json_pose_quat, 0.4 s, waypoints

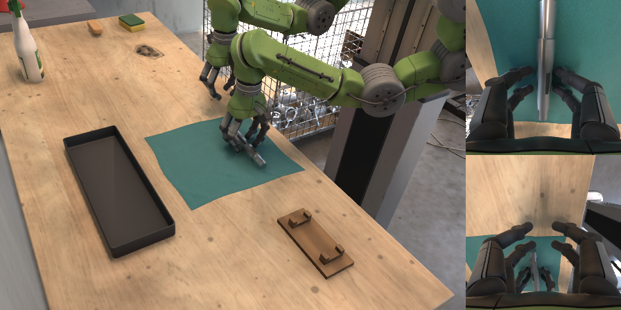R 375 -178 62, 0 1 -100, -100 0 0, 29, tips 18 -24 145, 18 21 145, -18 21 145, -18 -21 145. L 406 -7 18, 0 0 -100, 100 0 0, 33, tips 18 25 147, 18 -24 147, -18 -25 147, -18 24 147. Base. Camera 874 681 661, -41 -65 -64, -87 50 6
{"right": {"position": [0.375, -0.178, 0.062], "rotation": [0.002, -0.706, 0.708, 0.002], "gripper": 0.029, "thumb": [0.018, -0.024, 0.145], "index": [0.018, 0.021, 0.145], "middle": [-0.018, 0.021, 0.145], "ring": [-0.018, -0.021, 0.145]}, "left": {"position": [0.406, -0.007, 0.018], "rotation": [0.001, 0.708, 0.706, -0.001], "gripper": 0.033, "thumb": [0.018, 0.025, 0.147], "index": [0.018, -0.024, 0.147], "middle": [-0.018, -0.025, 0.147], "ring": [-0.018, 0.024, 0.147]}, "base": [0.000, 0.000, 0.000]}

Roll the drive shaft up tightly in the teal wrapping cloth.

{"right": {"position": [0.375, -0.176, 0.062], "gripper": 0.034, "thumb": [0.018, -0.025, 0.147], "index": [0.018, 0.025, 0.146], "middle": [-0.018, 0.025, 0.146], "ring": [-0.018, -0.025, 0.146]}, "left": {"position": [0.406, -0.006, 0.027], "gripper": 0.035, "thumb": [0.018, 0.026, 0.147], "index": [0.018, -0.027, 0.147], "ring": [-0.018, 0.026, 0.147]}}
